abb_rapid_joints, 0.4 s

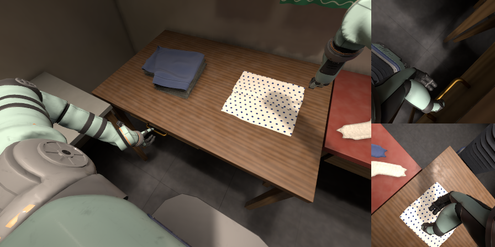R joints 94 34 -67 67 106 -102 -96, 667 -86 978, 81 -1 -59, -59 0 -81, 30, tips 12 18 104, 18 61 105, 4 61 105. L joints 32 86 -86 114 2 -37 -66, 351 424 674, 91 0 -41, 41 0 91, 31, tips 13 -18 104, 18 -61 105, 4 -63 105. Torso joints 211. Base. Head 31 49. Camera 143 43 1320, 43 34 -83, 51 -85 -9
T_ROB_R: MoveAbsJ [94.4,33.6,-67.1,66.6,105.7,-101.6,-96.0], vmax, fine, tool0;
T_ROB_R: g_MoveTo 29.7;
T_ROB_R: Set_thumb [12.2,18.3,104.4];
T_ROB_R: Set_index [17.7,60.6,105.2];
T_ROB_R: Set_middle [3.6,60.7,105.2];
T_ROB_L: MoveAbsJ [31.6,85.8,-86.4,113.8,1.9,-36.8,-65.7], vmax, fine, tool0;
T_ROB_L: g_MoveTo 31.4;
T_ROB_L: Set_thumb [12.8,-18.2,104.1];
T_ROB_L: Set_index [17.6,-61.4,104.8];
T_ROB_L: Set_middle [3.5,-63.0,104.8];
Set_torso [210.8];
Set_base [0.0,0.0,0.0];
Set_head [31.4,48.6];

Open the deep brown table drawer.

T_ROB_R: MoveAbsJ [94.4,33.6,-67.1,66.7,105.7,-101.6,-96.0], vmax, fine, tool0;
T_ROB_R: g_MoveTo 30.0;
T_ROB_R: Set_thumb [12.4,18.1,104.4];
T_ROB_R: Set_index [17.7,60.0,105.2];
T_ROB_R: Set_middle [3.4,60.3,105.1];
T_ROB_L: MoveAbsJ [35.4,83.0,-87.7,109.8,6.7,-35.7,-69.2], vmax, fine, tool0;
T_ROB_L: g_MoveTo 34.7;
T_ROB_L: Set_thumb [13.0,-15.8,104.4];
T_ROB_L: Set_index [17.7,-63.1,105.7];
T_ROB_L: Set_middle [3.3,-63.4,105.2];
Set_base [0.0,-0.2,0.0];
